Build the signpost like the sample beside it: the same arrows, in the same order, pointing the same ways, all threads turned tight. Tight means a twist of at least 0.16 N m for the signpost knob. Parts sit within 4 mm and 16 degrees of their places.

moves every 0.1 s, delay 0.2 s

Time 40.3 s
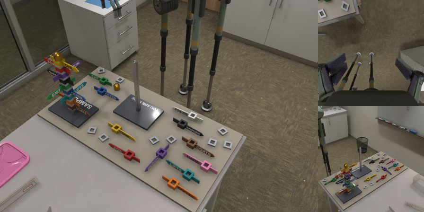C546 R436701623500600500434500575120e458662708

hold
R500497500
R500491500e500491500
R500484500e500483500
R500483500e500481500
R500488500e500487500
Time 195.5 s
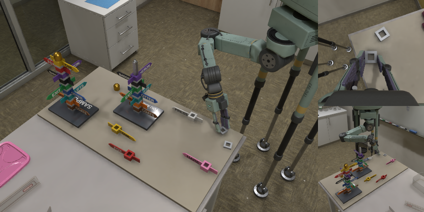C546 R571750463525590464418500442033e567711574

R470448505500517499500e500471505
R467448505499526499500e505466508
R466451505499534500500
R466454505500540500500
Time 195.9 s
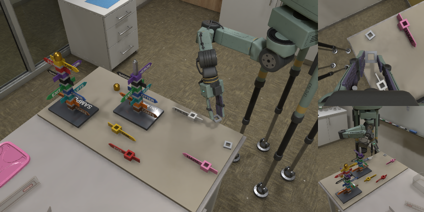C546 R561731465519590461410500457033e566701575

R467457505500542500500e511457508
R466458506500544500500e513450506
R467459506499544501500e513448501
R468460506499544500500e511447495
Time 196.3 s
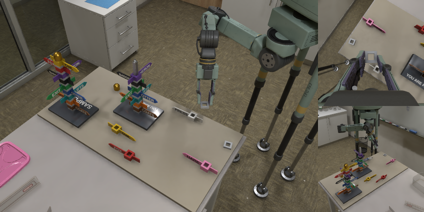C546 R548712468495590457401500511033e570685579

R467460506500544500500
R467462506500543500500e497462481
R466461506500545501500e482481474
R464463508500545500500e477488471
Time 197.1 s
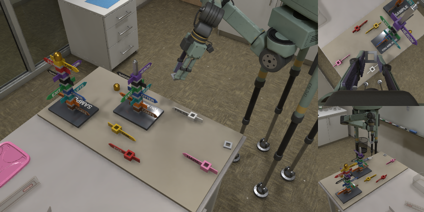C546 R520681474458590490478501598033e567655565

R450483518500540501500e486488465
R445488521500536501500e483497467
R446495522500527500500e485500472
R452499520501517501500
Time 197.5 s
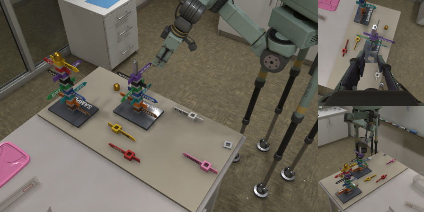C546 R501672481459590515536501593033e562646551

R462501516501509501500
R471503512
R484504507
hold
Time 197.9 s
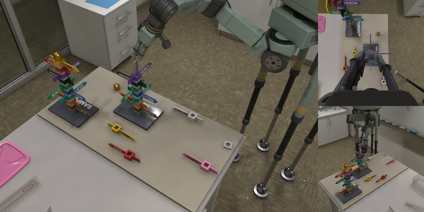C546 R483671488464590525557500582033e557647541

hold
hold
hold
hold
R500500500
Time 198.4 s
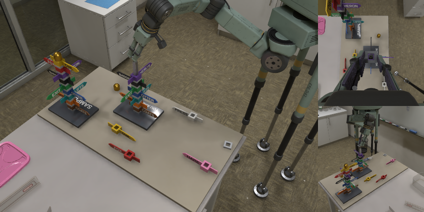C546 R480672489464590525556500583033e556648541

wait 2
R499507500500501500500
R499514501
R499517501
R499516501e499505506
R500519500e499505506
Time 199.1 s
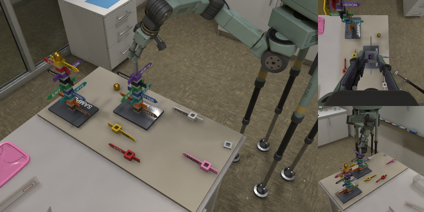C546 R480674489464590525557500582033e555649541

R500524500
R499531500
R499533501
R499527501
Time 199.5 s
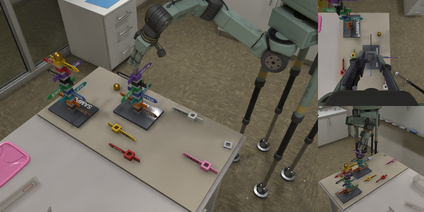C546 R480682490464590525557500582033e554652544

R499517501500500500515
R499507501
R500504500
Re502497500
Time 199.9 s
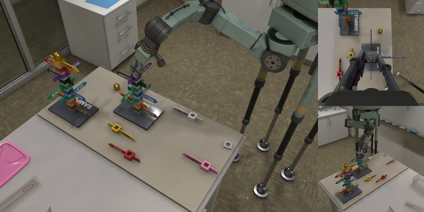C546 R480693490464590525557500582035e553657546

hold
hold
hold
R503490497
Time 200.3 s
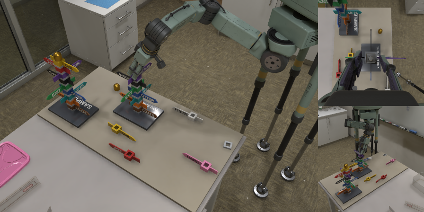C546 R480694490464590525557500582048e553657546

R507481493
R512480479
R514492466e495492478
R510512455e489501472
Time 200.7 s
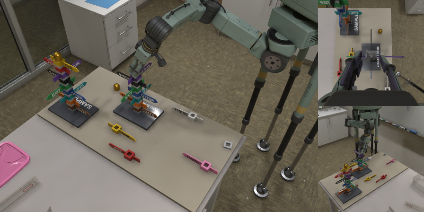C546 R481690488464590525557500582048e554655545

R503531454e485511470
R498542454500499500500e483519469
R495545455e484521467
R492545455e485523464
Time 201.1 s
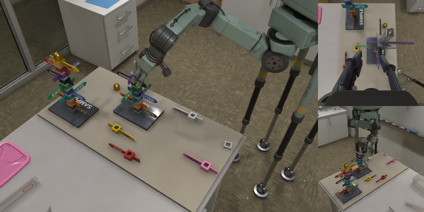C546 R485693472464590525557500582048e549656535

R489544456500499500500e487523462
R487544455499498500500e489525460
R486544454e492526458
R487542456e495526457
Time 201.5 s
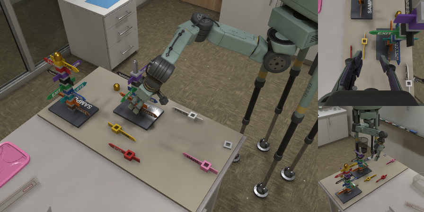C546 R481711454464590525556499583048e543665520

R489541457500498501500e498525456
R491538462e501523461
R492534469e502521466
R494525481e502515479
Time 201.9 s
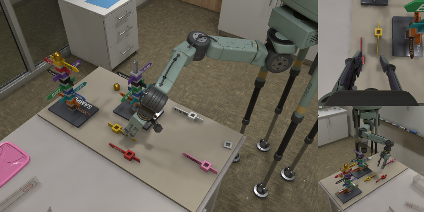C546 R476729436464590524555499584048e540675501

R497519489
R498510495
hold
hold
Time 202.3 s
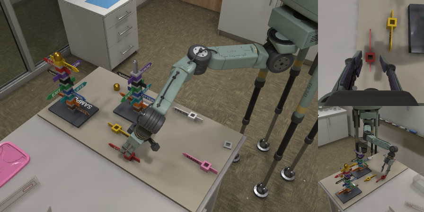C546 R474740427463590524554500584048e541682490

hold
hold
hold
hold
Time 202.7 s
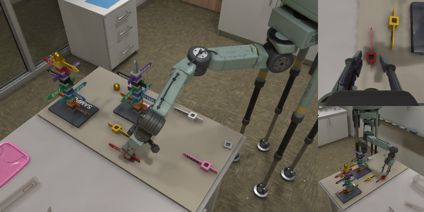C546 R474741426463590524554500584048e541683490

R500511501
R500522501
R500527500
R501522499
R501514500
R500508500499500499477
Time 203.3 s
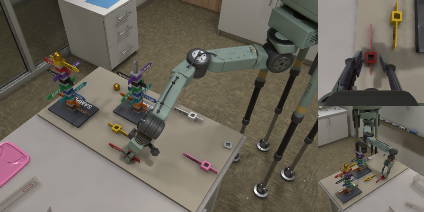C546 R473748426463590524554500584048e541686490

R499503500
R500502500
hold
hold
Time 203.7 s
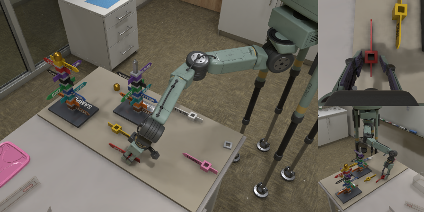C546 R474752426464590523554500584047e541689490

hold
hold
hold
R500489502e500491503
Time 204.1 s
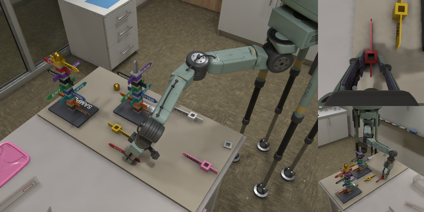C546 R474753426464590523554500584033e541689490

R499476506e499484507
R498460513e499476514
R498452519
R497445525
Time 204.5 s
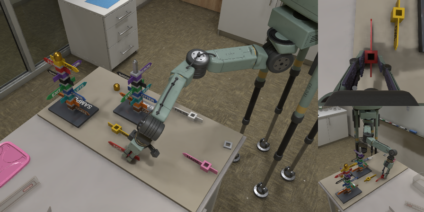C546 R474748427463590523554500584033e540686492

R497443528
R497443530e503469523
R498442532501501500500e505468523
R498443534e507469523
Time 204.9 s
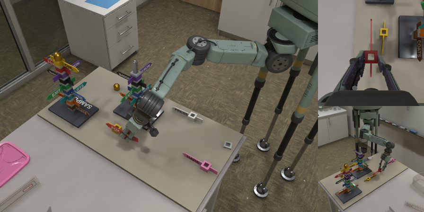C546 R473727437463590523554501584033e540675501

R499444535500502500500e508472522
R499445536e509473522
R501446538e510474522
R502449540501501500500e511475523
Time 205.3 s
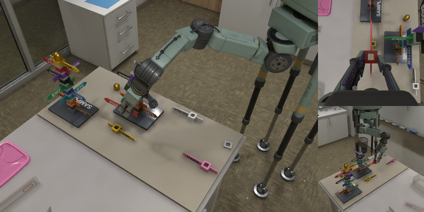C546 R472704450463590523555501584033e543663511

R504451542e512477524
R507455544e514478528
R510460547500501500500e516480532
R511471545
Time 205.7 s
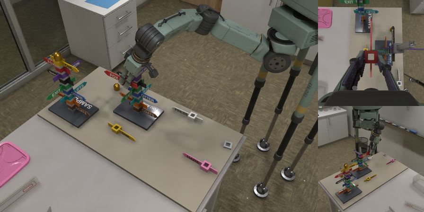C546 R473682467464590524556501583033e548652521

R512484540
R510498529
R507506519
R503507508
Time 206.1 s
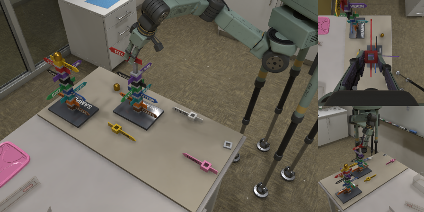C546 R477670483463590524556501583033e554647535

R501503502
hold
hold
hold
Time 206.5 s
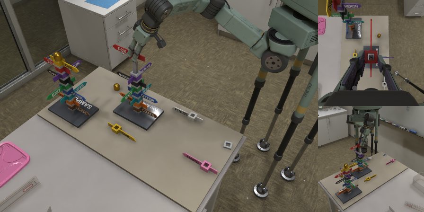C546 R480671490464590524557501582033e556647540

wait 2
R501506500501501500500
R501512500
R501516499e499504504
R500516499e500504505
R500517500
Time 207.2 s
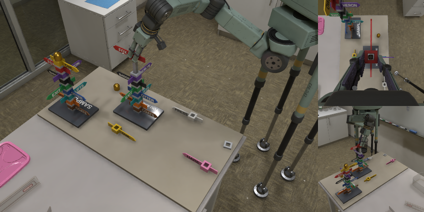C546 R480673490464590525557500582033e555648541

R500520500
R500525500
R500528500
R500523501
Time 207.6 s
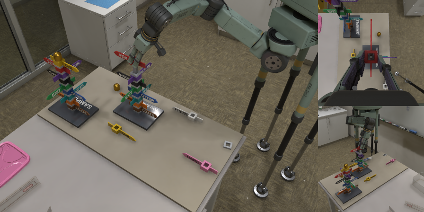C546 R480679489464590525557500582033e555651543

R500513500500500500515
R501506500
R500502500e501498501
R500501500
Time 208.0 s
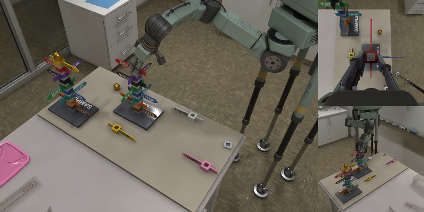C546 R480690489464590526557500582034e554655545

hold
hold
hold
hold
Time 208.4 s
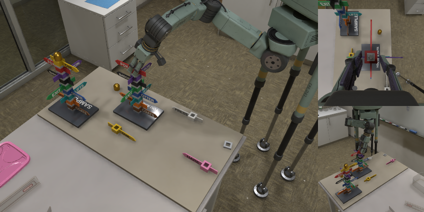C546 R480690489464590526557500582048e554655545

hold
R504490497
R511480493
R528481485
R542493477e506489499
R552508472e504493500
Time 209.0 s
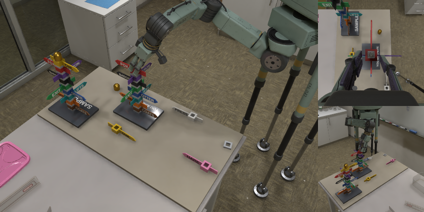C546 R482686488464590525557500582048e554653545

R555521471e501498499
R556530472e497503497
R555533472e495504494
R554534472e492505489
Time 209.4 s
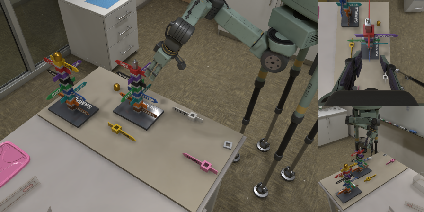C546 R501688478463589526557500582048e556650545

R554535473500499499500e491506486
R554537474500496499500e490507483
R554536474499494499500e490507480
R554535476499493499500e489507477
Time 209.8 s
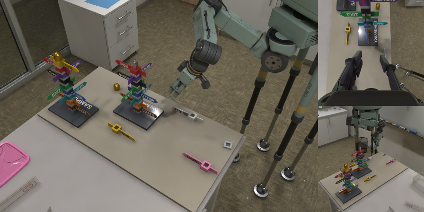C546 R523701466463589526557500582048e553652540

R554535477500492499500e489506472
R554535478500491499500
R555535477500491498500
R553535477500493498500
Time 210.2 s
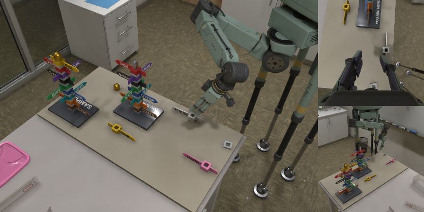C546 R542714457461589522550500587048e549654531

R552536477500494499500
R545534480
R539531484
R527525489499500499500e501510466
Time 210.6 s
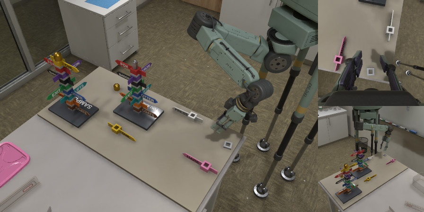C546 R566730446459589518539499592048e545658511

R517519493e501507479
R507510496
hold
R500500500
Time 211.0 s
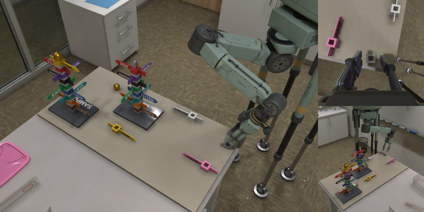C546 R578741441459590517538500593048e545662495

hold
hold
hold
hold
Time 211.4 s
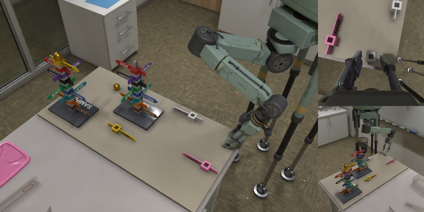C546 R579742441459590517538500593048e545663494

R500511500500499500500
R500522500
R500526500
R500522499
R500514500
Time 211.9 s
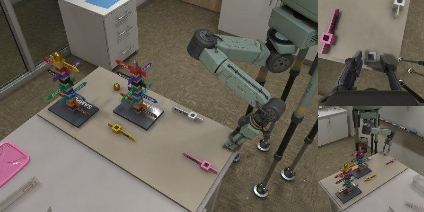C546 R579748441459590517537500593048e544666493

R500508500500500500476
hold
R500502500
hold
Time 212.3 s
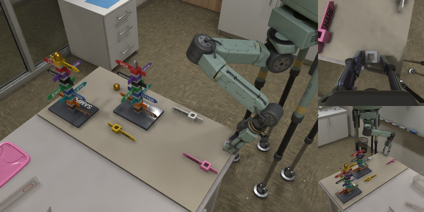C546 R579753441459590517537500593046e543670491

hold
hold
hold
hold
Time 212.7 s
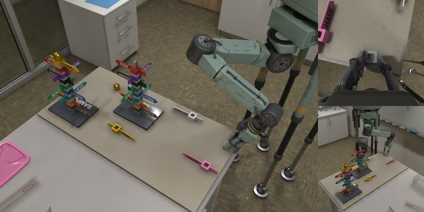C546 R579753441459590516537500593033e543670491

R499489502e501490505
R496476504e502482513
R487461509
R478454516
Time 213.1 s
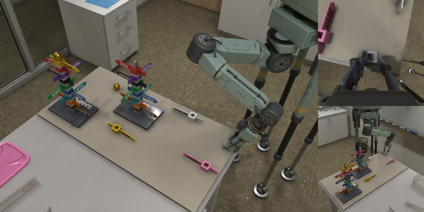C546 R579750441459590516537500593033e543669492

R469450520
R463450522
R458452521e510482556
R455452520501502500500e512485552
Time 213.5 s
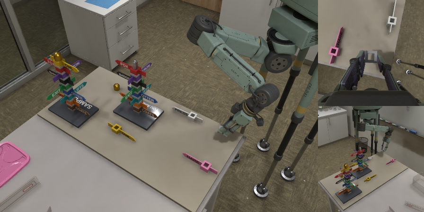C546 R569732448460590516537500593033e544659508

R453452519501503501500e513488544
R454454517500504501500e513491536
R453455517500505501500e512492529
R451456517500506501500e511492522
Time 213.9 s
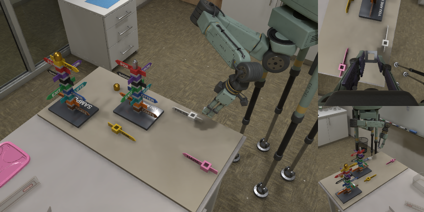C546 R551712456460590517539500592033e549653530

R450458518501506501500e510492516
R450460518501506501500e509492511
R449461519500506501500e507493508
R448463521500506501500e506492505
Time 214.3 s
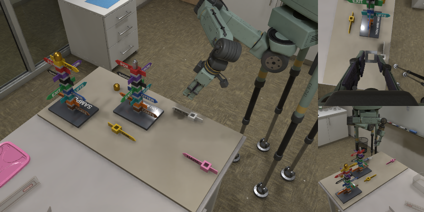C546 R532695463462590521547500588033e554650540

R446466522500506501500e505492501
R444469524501505501500
R443474526500504501500
R444479528500503501500
